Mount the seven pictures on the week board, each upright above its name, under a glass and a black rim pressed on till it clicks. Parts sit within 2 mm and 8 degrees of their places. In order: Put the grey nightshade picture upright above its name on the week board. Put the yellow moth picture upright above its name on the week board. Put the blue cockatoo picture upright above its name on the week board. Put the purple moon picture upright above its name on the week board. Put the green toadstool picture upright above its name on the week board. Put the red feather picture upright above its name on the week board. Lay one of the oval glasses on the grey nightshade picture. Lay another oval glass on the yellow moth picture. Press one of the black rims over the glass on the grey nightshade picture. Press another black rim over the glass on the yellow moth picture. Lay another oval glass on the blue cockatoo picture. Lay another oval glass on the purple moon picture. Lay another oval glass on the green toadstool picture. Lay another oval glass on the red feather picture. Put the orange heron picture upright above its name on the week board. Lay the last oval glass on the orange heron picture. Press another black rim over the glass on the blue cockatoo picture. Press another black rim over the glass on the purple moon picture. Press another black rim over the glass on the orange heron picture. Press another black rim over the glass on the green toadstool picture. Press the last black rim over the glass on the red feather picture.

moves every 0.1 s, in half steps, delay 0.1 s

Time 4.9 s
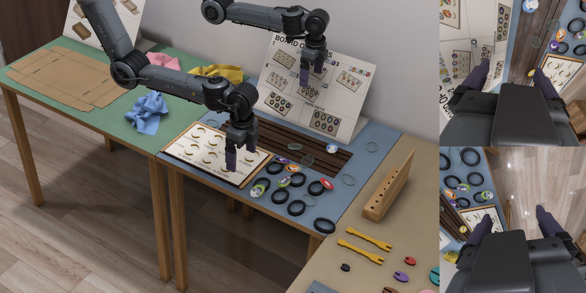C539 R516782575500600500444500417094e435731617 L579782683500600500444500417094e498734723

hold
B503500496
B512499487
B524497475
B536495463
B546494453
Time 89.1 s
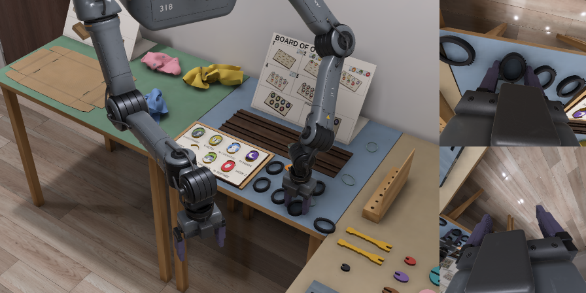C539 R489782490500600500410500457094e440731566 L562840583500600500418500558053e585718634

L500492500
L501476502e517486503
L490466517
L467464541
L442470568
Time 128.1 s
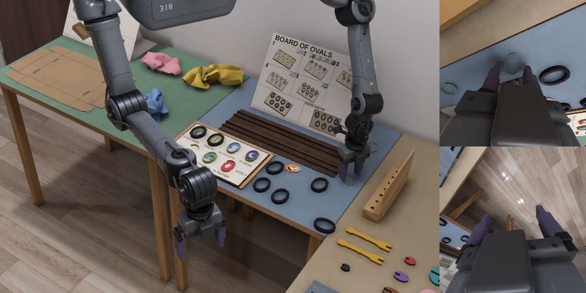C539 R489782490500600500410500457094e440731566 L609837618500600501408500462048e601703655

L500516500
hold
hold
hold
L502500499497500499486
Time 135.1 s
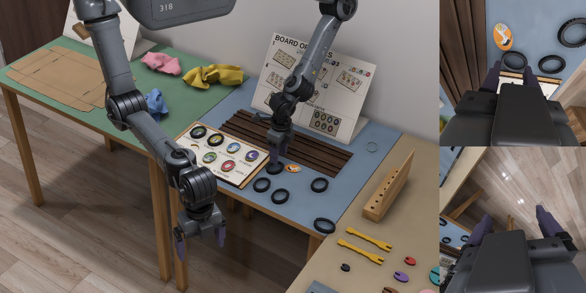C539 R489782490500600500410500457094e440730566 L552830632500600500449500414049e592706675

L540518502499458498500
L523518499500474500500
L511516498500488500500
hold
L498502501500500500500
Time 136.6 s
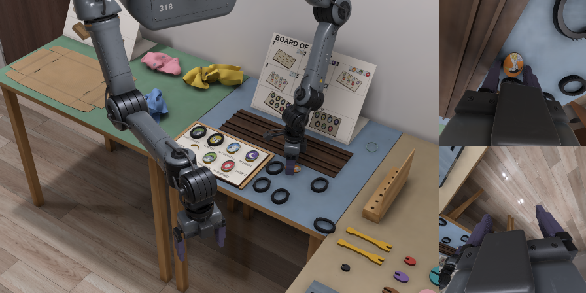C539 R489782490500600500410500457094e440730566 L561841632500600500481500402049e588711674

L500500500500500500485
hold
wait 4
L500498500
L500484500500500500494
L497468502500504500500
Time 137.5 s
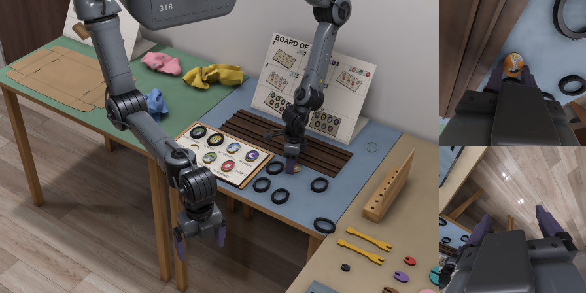C539 R489782490500600500410500457094e440730566 L561841632500600500481500402039e588711674

L480464506500514500500
L459466511500528500500
L429470519500546500500
L410476524500560500500e498506494
L395482527500568500500
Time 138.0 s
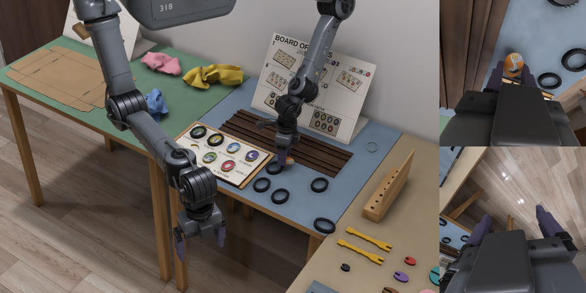C539 R489782490500600500410500457094e440730566 L552832635500600500461500408039e591707677

L392486527500572500500
L388490530501572502500
L389494529501572502500e472538469
L391496528500574500500e467544457
L391500528500574500500e459548450
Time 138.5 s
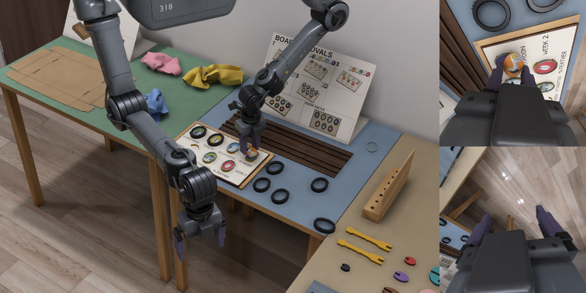C539 R489782490500600500410500457094e440731566 L522829643499600500412500453039e585715672

L390502530500574500500e449550443
L392504529500572500500e440550436
L394508528501570502500
L400512527501568502500
L415514524500558500500
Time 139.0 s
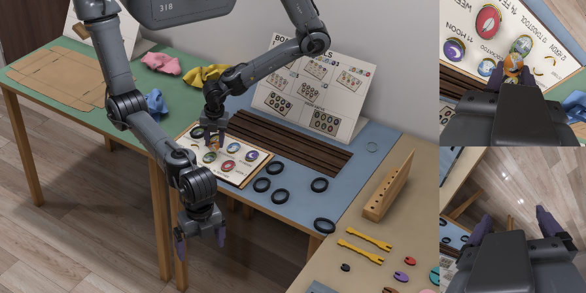C539 R489782490500600500410500457094e440730566 L492830651500600500402500521039e570728656

L432516517500544500500
L456518510500528500500
L478518507501514502500
L493514504503506501500
L498508501
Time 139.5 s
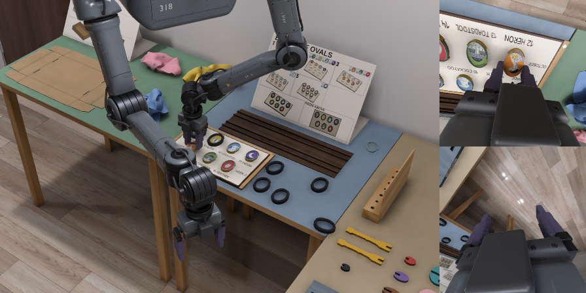C539 R489782490500600500410500457094e440730566 L476834655499600500417500555039e555735649

hold
hold
hold
L501506502498502501500
L501512502
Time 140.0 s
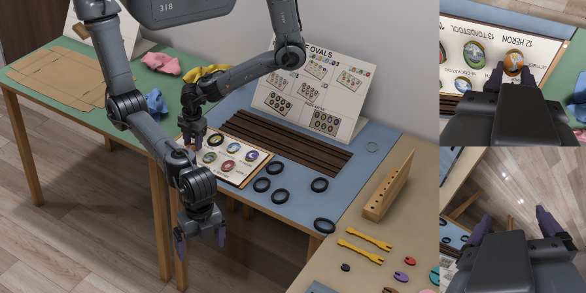C539 R489782490500600500410500457094e440730566 L476836655499600501417499556039e554735650

L502514499
L499512498
L500508500
hold
hold
L500500500
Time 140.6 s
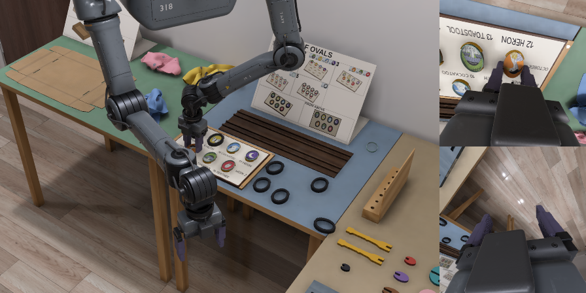C539 R489782490500600500410500457094e440730566 L476838655499600500418499557039e553735649

L500494500
L499496498
L499502498
L500504500
L500502500
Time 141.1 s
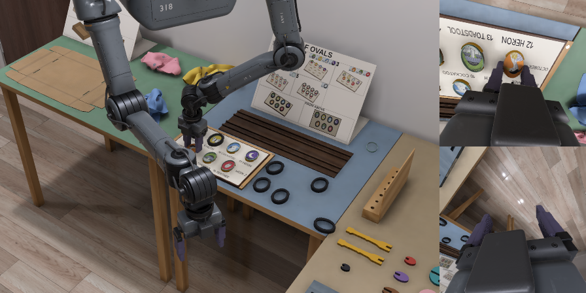C539 R489782490500600500410500457094e440731566 L476838655499600500418499557039e554735650

hold
hold
L500490500
L501482502
L501486502
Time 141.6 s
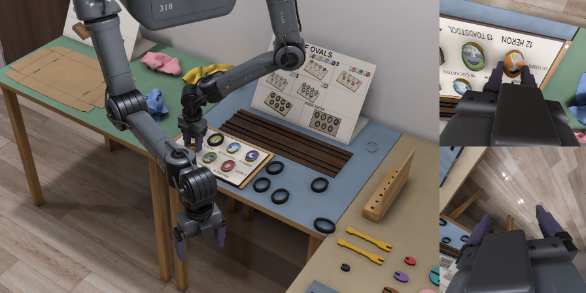C539 R489782490500600500410500457094e440730566 L476836655499600500418499557039e554735650

hold
hold
hold
L501506502500498500500
L500512500
L500516500500498500500
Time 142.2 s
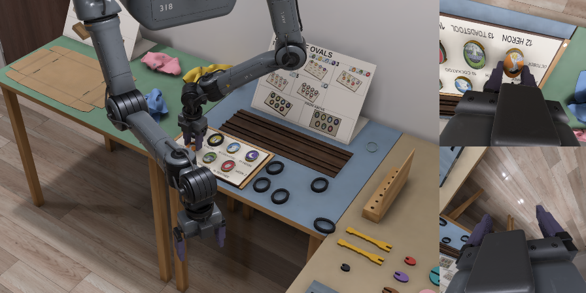C539 R489782490500600500410500457094e440730566 L476836655499600500417499556039e555735650

L500514500e491502494
L500508500
hold
hold
L500500500
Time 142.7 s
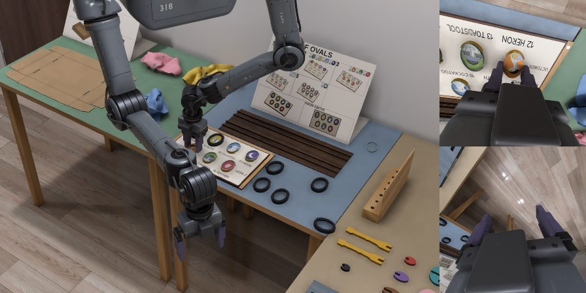C539 R489783490500600500410500457094e440730566 L476838655499600500417499555039e553735649

L499494498
L499496498
L500504500
hold
hold
hold
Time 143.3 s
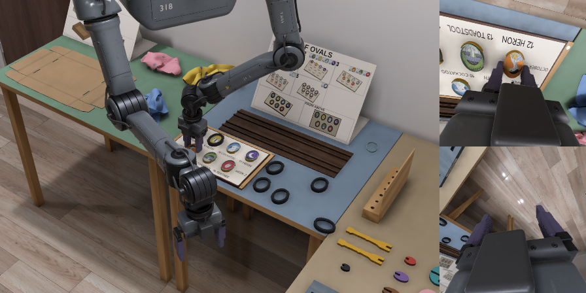C539 R489782490500600500410500457094e440730566 L476838655499600500417499555039e553735649

L500490500
L501482502
L501488502
hold
L500500500
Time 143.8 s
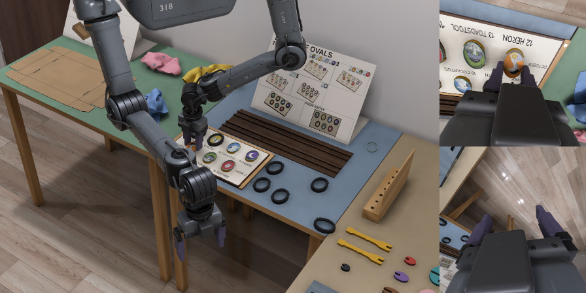C539 R489782490500600500410500457094e440730566 L476835655499600500417499555039e555735649

hold
hold
L500506500
L500512500501502502500
L498514501
L500514500
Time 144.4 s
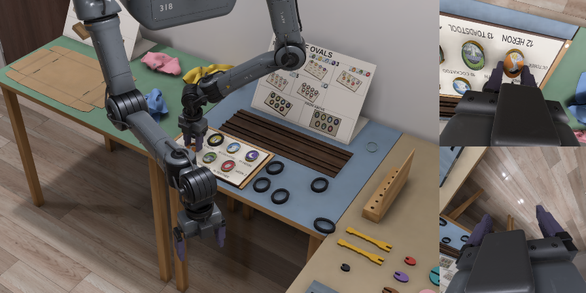C539 R489782490500600500410500457094e440730566 L476837655499600501417499556039e554735649

hold
hold
L499500498
L499494498
L499496498
L502504499
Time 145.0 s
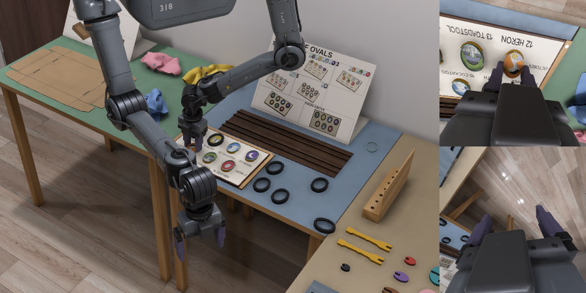C539 R489782490500600500410500457094e440730566 L476837655498600501417498556039e554735649

hold
hold
L500502500
L500504500
hold
L500506500
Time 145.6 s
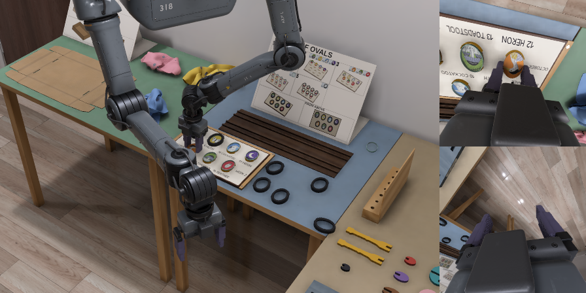C539 R489782490500600500410500457094e440730566 L476838655498600500417498556039e554735649

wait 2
L500502500
L500498500
hold
L499500498
L499502498
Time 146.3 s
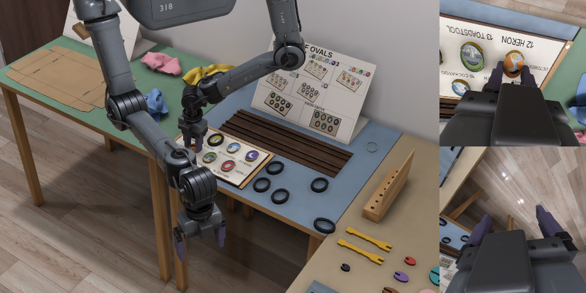C539 R489782490500600500410500457094e440730566 L476838655498600501417498556039e554735649

L499502498
L500504500
hold
L500504500
L500502500
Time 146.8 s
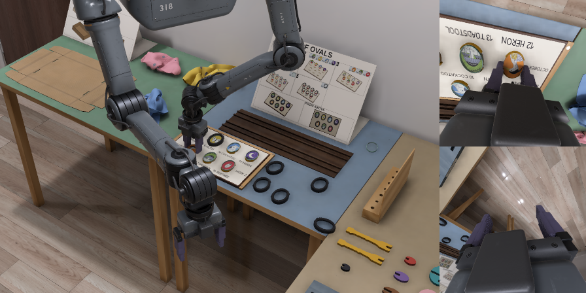C539 R489782490500600500410500457094e440730566 L476838655499600500417499556039e553735649

hold
hold
L500502500500500500510
L500502500500500500509
hold
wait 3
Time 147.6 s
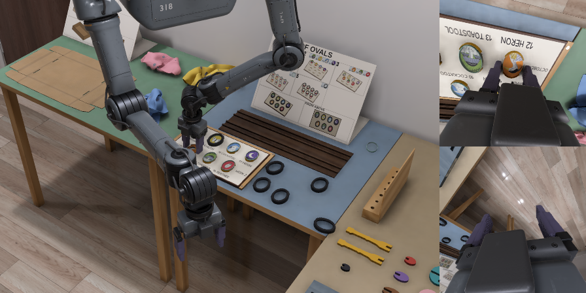C539 R489782490500600500410500457094e440730566 L476838655499600500417499556048e553735649

L503494498
L506478498
L524470493
L557476484
L590484473500498500500e580470494
L609488468500496500500e592460496
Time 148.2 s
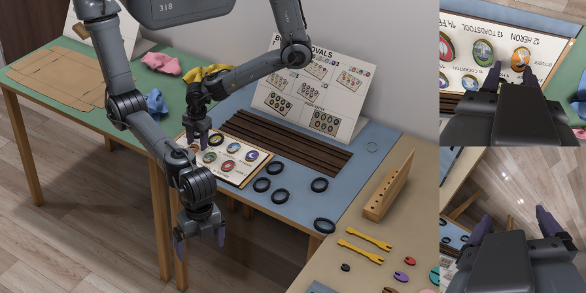C539 R489782490500600500410500457094e440730566 L482833653499600500417499556048e561732649

L616490465e590452505
L617492467500498500500e583448509
L619494466500496500500e577444511
L619496468e571444512
L619496468500498500500e562442514
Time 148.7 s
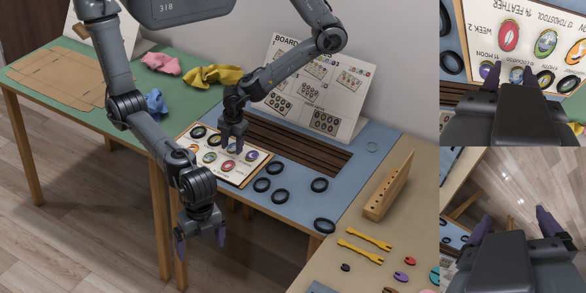C539 R489782490500600500410500457094e440731566 L514830644499600500416499554048e585719650

L618496471500496500500e555442514
L621496472e549442513
L622498473500496500500e542446513
L621498476500496500500e536450514
L621498479499496498500e531452513
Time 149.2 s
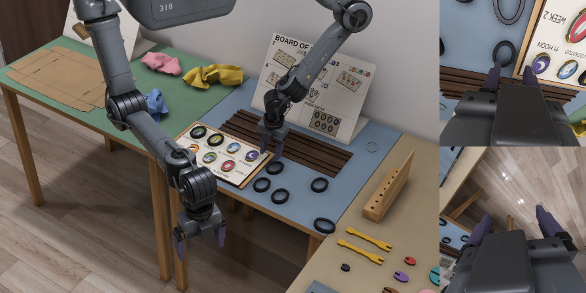C539 R489782490500600500410500457094e440730566 L547829636499600500414499551048e600703654

L620498482499496498500e527456511
L621498483500496500500
L624498487502496499500
L624498494502496499500
L621498498500494500500
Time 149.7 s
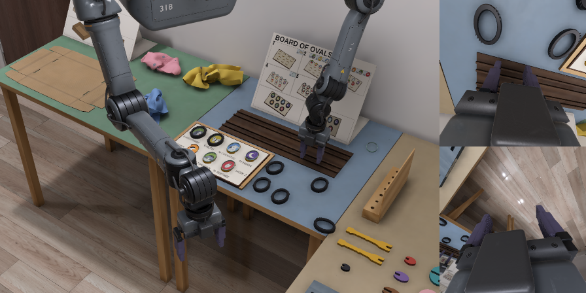C539 R489782490500600500410500457094e440731566 L581829631499600500412499548048e607692657

L623500504500494500500
L623500514500494500500e507486496
L619502523500494500500
L614502537499492498500
L606506557499492498500
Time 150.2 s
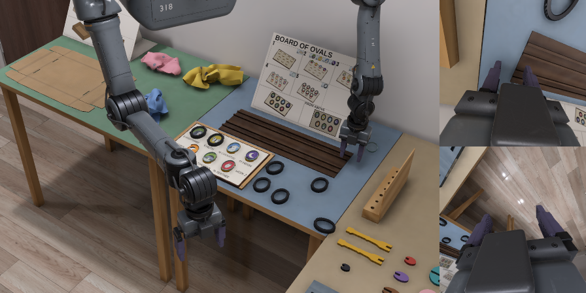C539 R489782490500600500410500457094e440731566 L615829633499600500410499543048e609688658

L589508575502492499500
L564510585500492500500
L540512584499492498500
L519514579501494497500
L507516558
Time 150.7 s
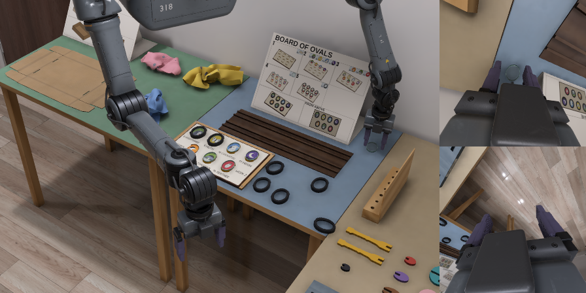C539 R489782490500600500410500457094e440731566 L636831653499600500407500536048e607691662

L501518533500498500500
L500514514
hold
L501500502
hold
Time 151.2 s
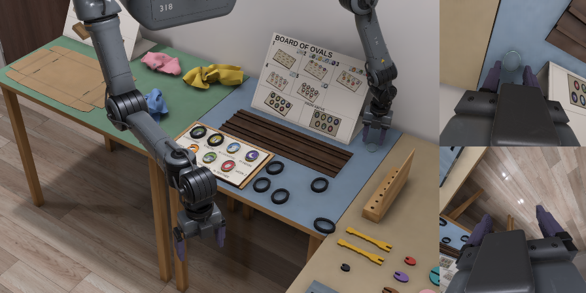C539 R489782490500600500410500457094e440731566 L637835662500600500406500534048e604695663

hold
L501514497
L504528495500498500500
L501534494
L502528499
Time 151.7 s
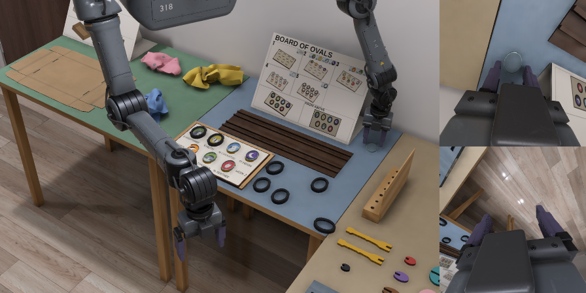C539 R489782490500600500410500457094e440731566 L638837662500600500406500534048e602699662

L500514500
L498504501
hold
hold
L500500500500500500486
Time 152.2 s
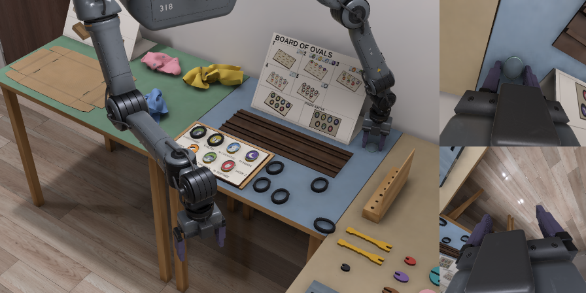C539 R489782490500600500410500457094e440731566 L638841662500600500406500533048e598705660

hold
hold
hold
L500498500
L500484500
